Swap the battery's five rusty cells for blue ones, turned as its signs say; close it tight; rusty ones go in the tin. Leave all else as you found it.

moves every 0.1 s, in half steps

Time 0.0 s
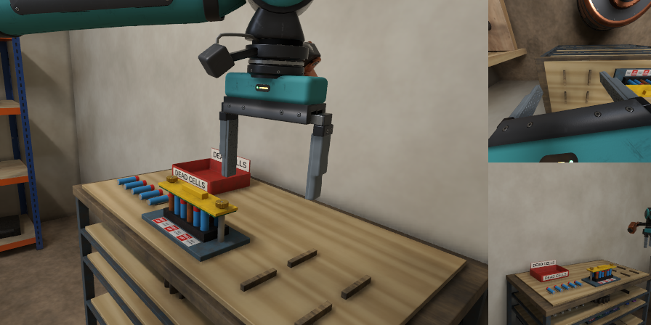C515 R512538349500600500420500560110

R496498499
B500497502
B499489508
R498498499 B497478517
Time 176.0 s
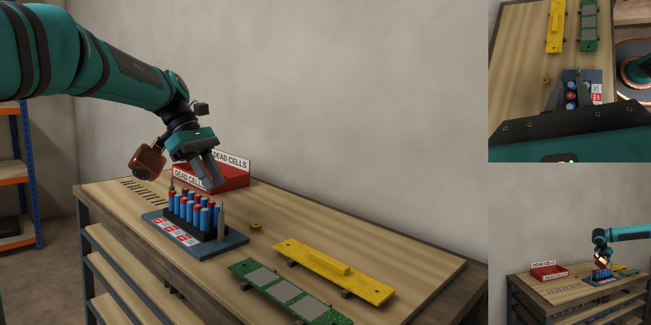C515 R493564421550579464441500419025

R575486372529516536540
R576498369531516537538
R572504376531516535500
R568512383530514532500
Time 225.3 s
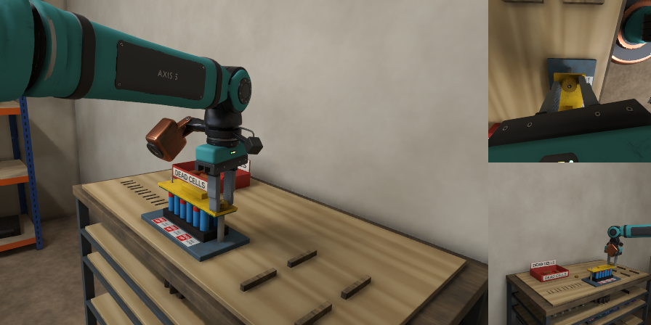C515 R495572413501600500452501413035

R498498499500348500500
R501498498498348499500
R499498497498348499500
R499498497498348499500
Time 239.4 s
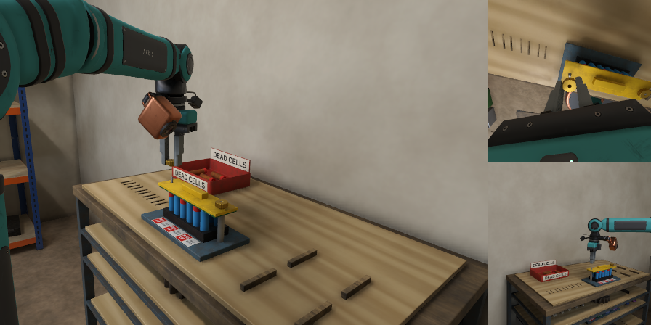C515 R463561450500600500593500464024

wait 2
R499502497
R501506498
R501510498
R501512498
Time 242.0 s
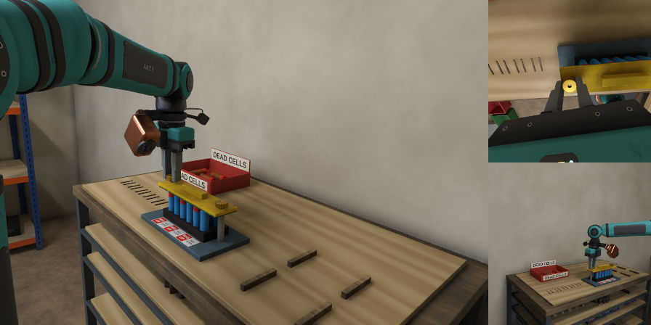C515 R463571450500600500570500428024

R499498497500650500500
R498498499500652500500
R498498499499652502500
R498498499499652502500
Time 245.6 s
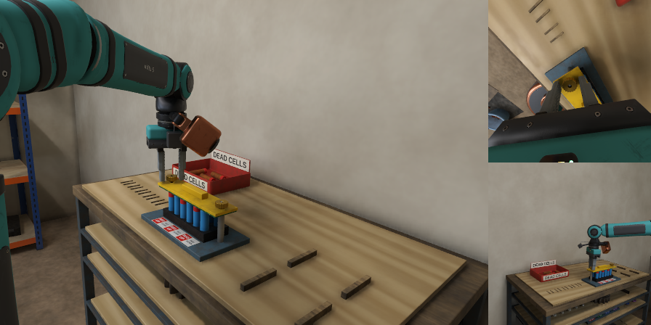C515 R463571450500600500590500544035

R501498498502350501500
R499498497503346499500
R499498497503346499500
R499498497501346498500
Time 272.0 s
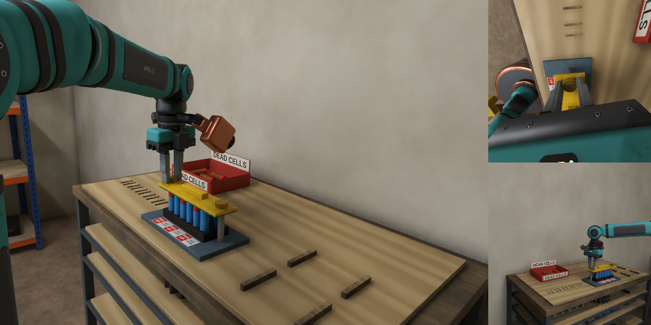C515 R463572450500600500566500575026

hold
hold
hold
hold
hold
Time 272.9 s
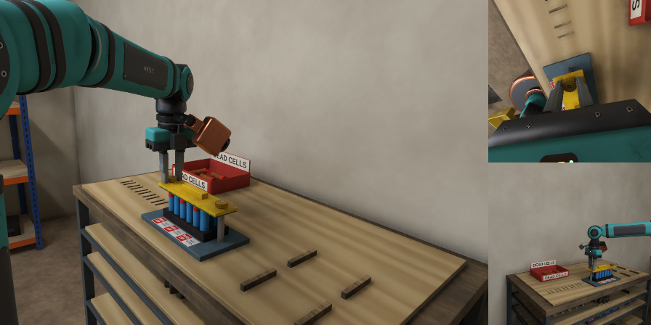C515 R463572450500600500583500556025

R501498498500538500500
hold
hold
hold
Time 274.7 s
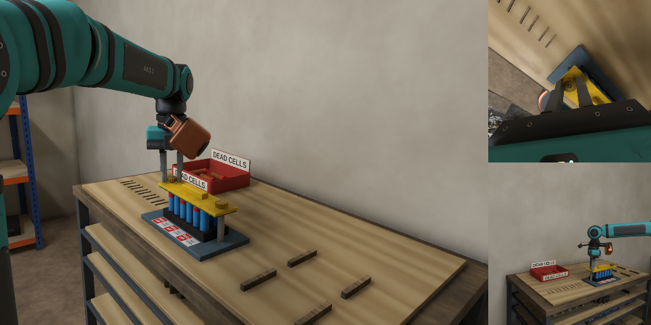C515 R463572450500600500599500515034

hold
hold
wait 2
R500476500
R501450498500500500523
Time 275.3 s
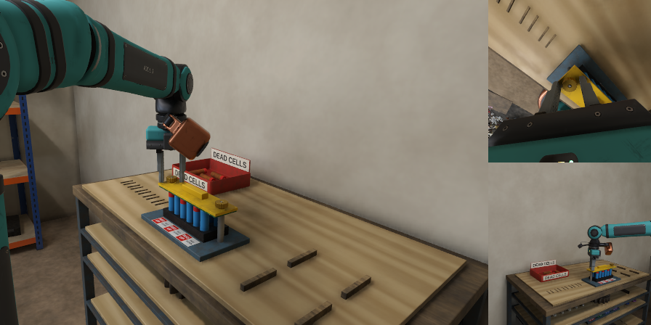C515 R463572450500600500599500515037

R501412498
R501388498
R501386498
R499402497
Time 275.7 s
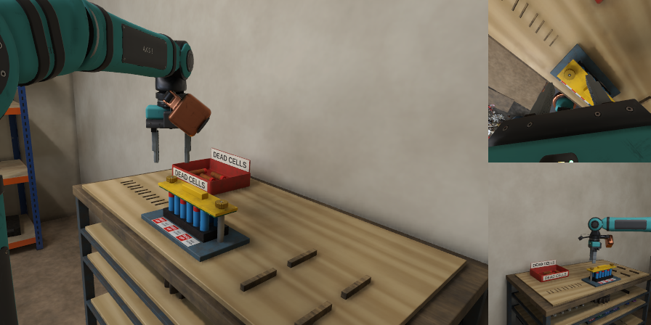C515 R463557450500600500599500515060

R499434497
hold
hold
hold
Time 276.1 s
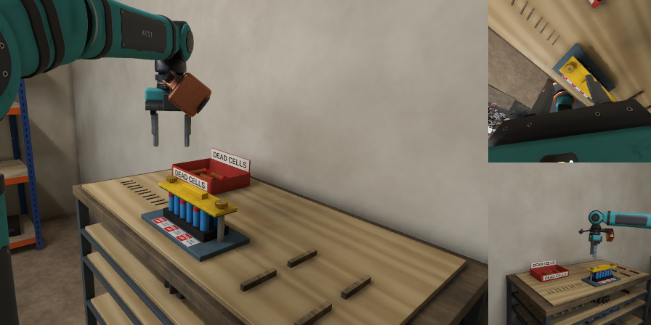C515 R463549450500600500599500515060

hold
hold
hold
hold
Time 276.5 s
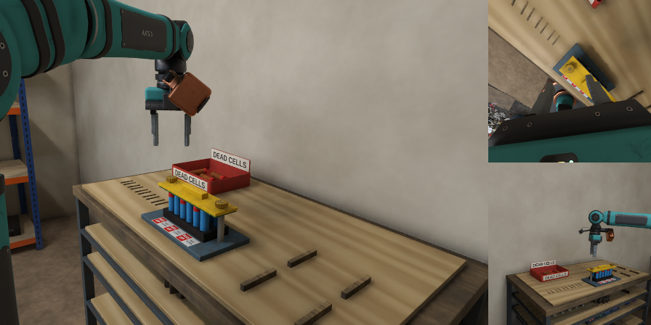C515 R463549450500600500599500515060

hold
hold
hold
hold
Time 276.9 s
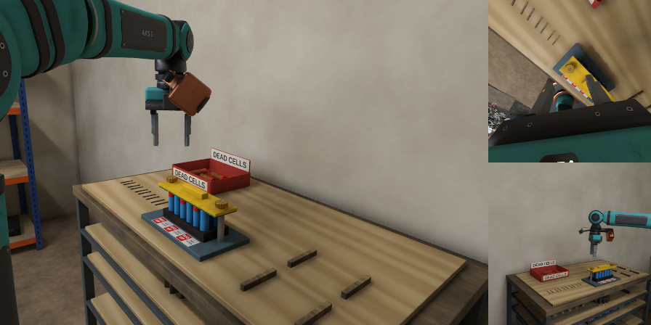C515 R463549450500600500599500515060

done
